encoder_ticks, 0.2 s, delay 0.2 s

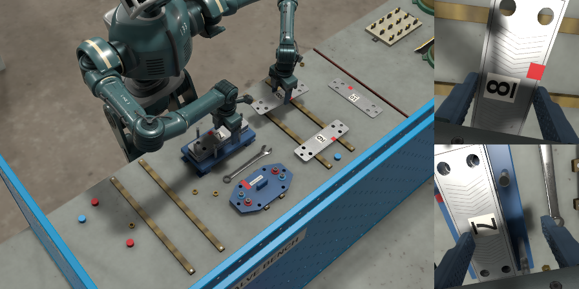R joints 89 8 -98 104 -93 82 7, 348 47 945, 0 0 -100, 100 -1 0, 76. L joints 80 85 -100 127 77 -75 128, 315 348 899, 0 0 -100, 99 -12 0, 63. Torso joints 427. Base. Camera 1197 -698 2364, -47 39 -80, 64 77 0
3064,2134,930,3226,991,2983,2125,76,2959,3013,908,3498,2920,1197,3500,63,427,0,0,2048

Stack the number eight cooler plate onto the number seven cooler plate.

3052,2108,939,2983,1013,2984,1906,29,3044,2928,1013,3580,3043,1044,3468,53,427,0,0,2048
